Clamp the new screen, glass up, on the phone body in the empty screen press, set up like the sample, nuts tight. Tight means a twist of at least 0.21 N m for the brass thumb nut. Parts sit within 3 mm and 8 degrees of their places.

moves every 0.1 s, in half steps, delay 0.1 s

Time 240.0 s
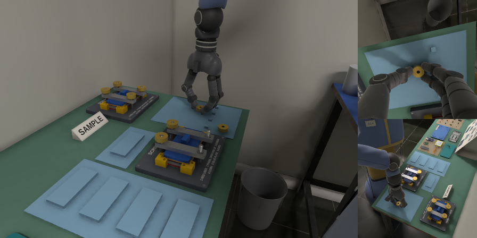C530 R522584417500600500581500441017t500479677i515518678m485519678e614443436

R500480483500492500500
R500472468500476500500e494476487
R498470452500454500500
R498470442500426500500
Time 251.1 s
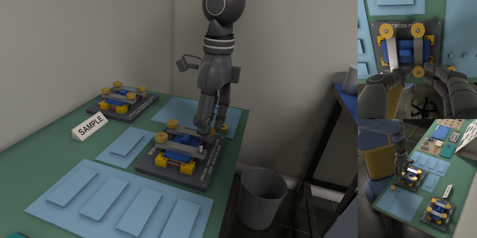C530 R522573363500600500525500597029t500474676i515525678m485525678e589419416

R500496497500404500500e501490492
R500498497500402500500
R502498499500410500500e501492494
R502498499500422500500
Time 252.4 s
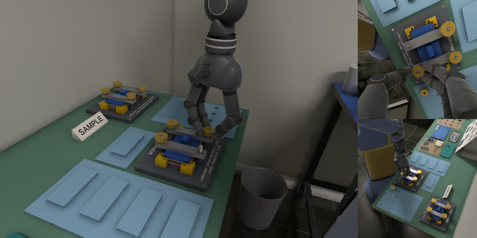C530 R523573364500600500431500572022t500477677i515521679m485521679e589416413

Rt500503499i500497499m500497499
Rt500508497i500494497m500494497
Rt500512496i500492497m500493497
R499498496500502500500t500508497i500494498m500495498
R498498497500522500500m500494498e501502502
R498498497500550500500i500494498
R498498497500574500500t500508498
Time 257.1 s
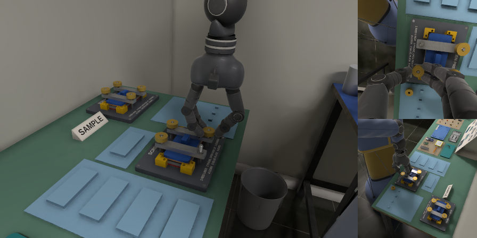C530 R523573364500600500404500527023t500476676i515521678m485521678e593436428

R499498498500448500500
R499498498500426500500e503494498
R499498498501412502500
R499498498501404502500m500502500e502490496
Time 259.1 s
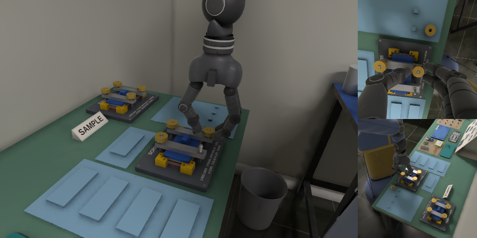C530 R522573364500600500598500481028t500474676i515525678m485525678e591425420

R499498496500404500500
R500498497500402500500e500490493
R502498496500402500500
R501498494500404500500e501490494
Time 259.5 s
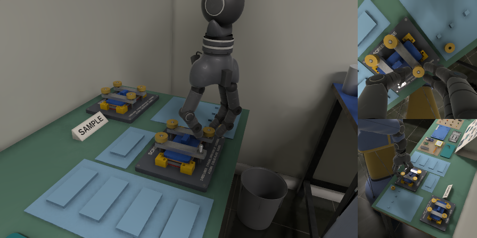C530 R522573364500600500586500551028t500474676i515525678m485525678e590422418

R500498497500404500500
R500498497500402500500e501488494
R502498496498402501500
R502498496498402501500e503490493
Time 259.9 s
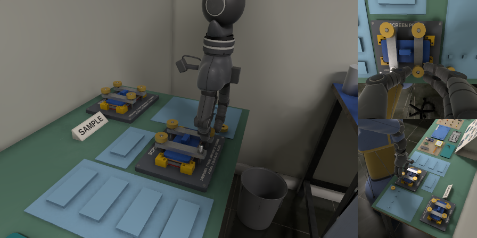C530 R522573364500600500522500598028t500474676i515525678m485525678e589419416

R502498499500402500500
R500496500501404502500
R500498497500414500500e501492494
R502498499500428500500
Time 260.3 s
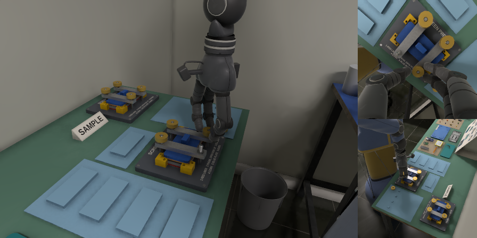C530 R523573364500600500453500588028t500474676i515525678m485525678e589417414

R499498498500456500500
R499498498500482500500
hold
hold
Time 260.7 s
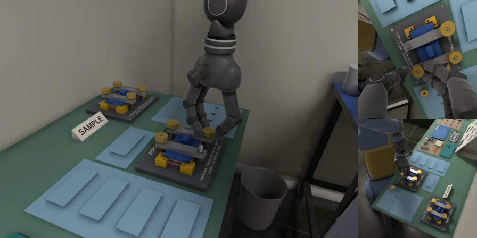C530 R523573364500600500431500572028t500474676i515525678m485525678e589416413

Rt500503500i500497500m500496500
Rt500505500i500495500m500495500
Ri500495500m500495500
Rt500501500i500495500m500495500
Rt500499500i500499500m500495500
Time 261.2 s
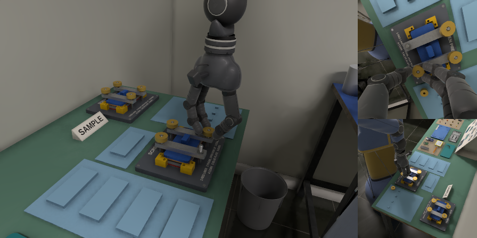C530 R523573364500600500431500572021t500476677i515521679m485520678e589416413

Rt500502499i500498499m500499499
Rt500508498i500495498m500496498
Rt500512496i500492497m500494497
R500498497500504500500
R499498496500526500500m500493497e501502502
R498498497500556500500i500492498
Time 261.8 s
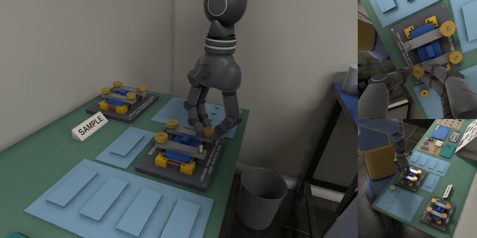C530 R523573364500600500433500574019t500478676i515520678m485519678e589416413

R498498497502578499500m500492498
R498498497502592499500t500511496i500491497m500492497e501512512
R498498497500598500500
R498498497500600500500e506514513
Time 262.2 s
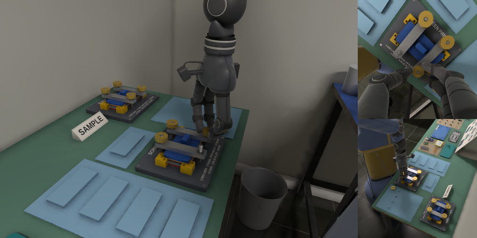C530 R523573364500600500486500599018t500478676i515520678m485519678e589419415

R498498497500598500500
R498498497502598499500e501514512
R497498500500600500500
R497498500500600500500e506514513
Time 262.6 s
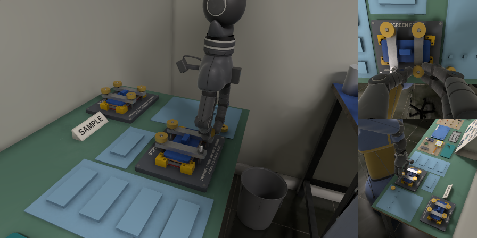C530 R522573364500600500556500583018t500479676i515519678m485519678e590422418

R499498498500598500500
R499498498502598499500e503512510
R499498498500598500500
R499498498500600500500e505512511
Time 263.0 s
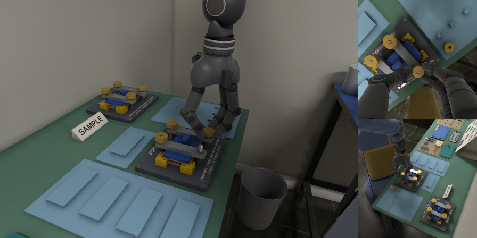C530 R522573364500600500594500533018t500479676i515519678m485519677e590423419

R500498500499598498500
R499498498500598497500e503512510
R499498498502600499500
R499498498500598500500e508514511
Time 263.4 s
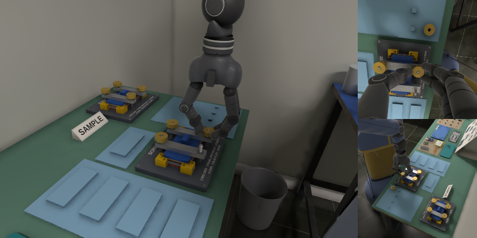C530 R522573364500600500588500453018t500479676i515519678m485519677e591427422

R502498499500598500500
R502498499500598500500e508514511
R500498497500600500500
R500496497500600500500
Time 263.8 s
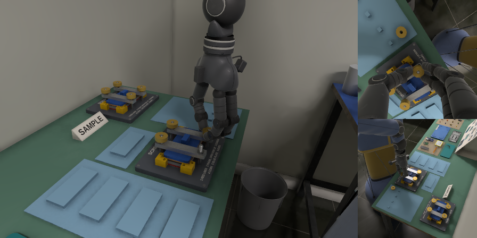C530 R522573365500600500535500406018t500479676i515519678m485519677e592429424

R500498497499600498500e505514511
R500498497499598498500
R500496497502598499500
R500498497502598499500e503514508
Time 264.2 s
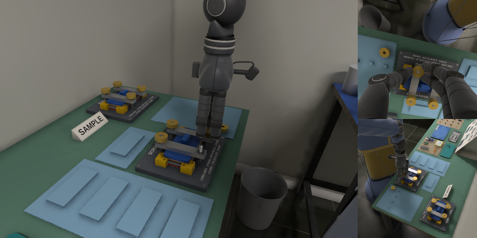C530 R523573365500600500463500407018t500479676i515519678m485519677e593432426

R500498497500598500500
R501496494500596500500e509512509
R499498496500596500500
R499498496500594500500e503510508
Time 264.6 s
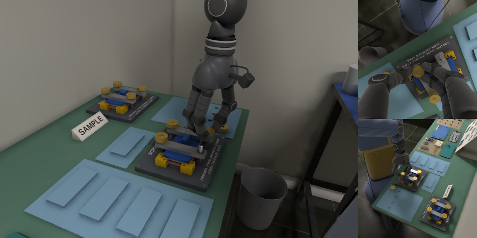C530 R523573364500600500415500447018t500479676i515519678m485519677e593434427

R499496496500594500500
R499498496500586500500
R499498496499574498500e503512505
R499496496500546500500
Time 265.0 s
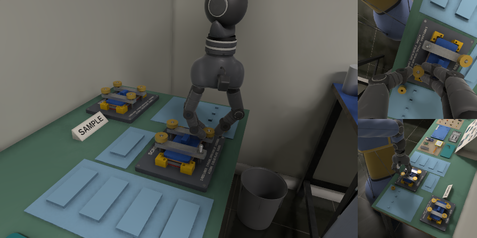C530 R523573364500600500402500518018t500479676i515519678m485519677e593436428

hold
R500498497500502500500
hold
Rt500509497i500493498m500494498
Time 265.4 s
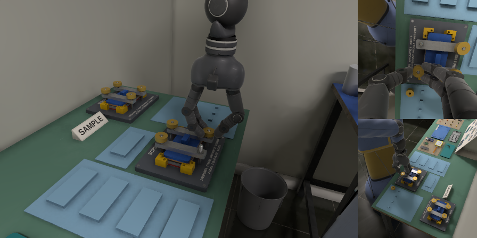C530 R523573364500600500405500532018t500479676i515519678m485519677e593436428

Rt500503499i500497499m500498499
Rt500499500i500501500m500501500
Rt500498500i500502500m500502500
R498496497t500497500i500503500m500503500
R498488497t500496500i500504500m500504500
R499480498500494500500
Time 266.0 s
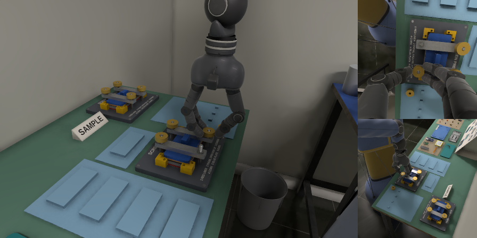C530 R523573364500600500405500532025t500475676i515523678m485522678e594436428

R501468502500468500500i500503500m500503500
R504462502500440500500t500498500i500502500m500502500e525470490
R505462507500420500500m500502500e526466489
R505468511500410500500e529474492
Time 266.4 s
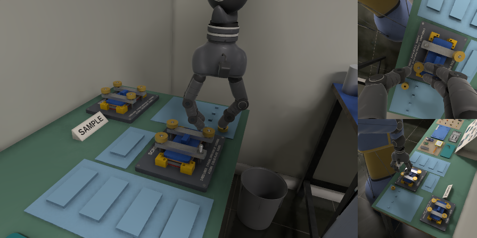C530 R524565365500600500400500493030t500473676i515526678m485525678e598430426

R509480516500408500500e530484498
R512492521501410502500e531492502
R515502524500410500500e526498506
R513508522502410499500e521504509
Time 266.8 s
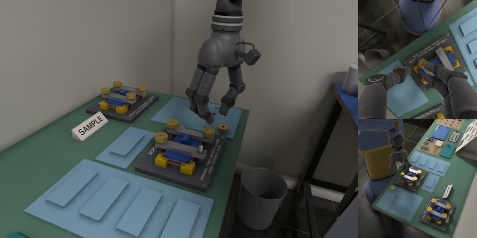C530 R526563369500600500421499439031t500472676i515526678m485526678e603427425

R511512522501408502500e519506506
R511516519501408502500e517506507
R511516519500410500500e515506507
R511518519502410499500e513508508
